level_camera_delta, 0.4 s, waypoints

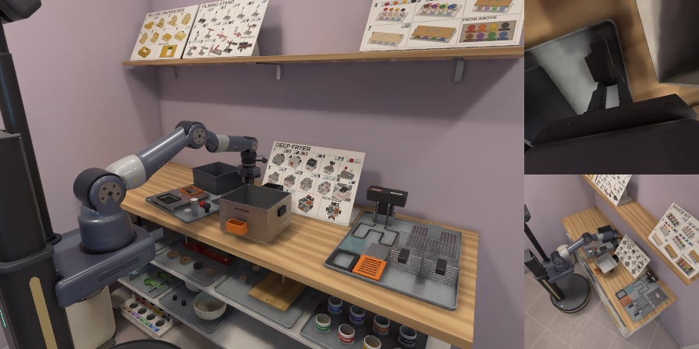R -62 528 1379, 0 100 0, 73 0 -69, 21. Base. Camera 563, 0 31 95, 100 0 0

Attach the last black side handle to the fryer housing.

R500479500500500500479 B500500500
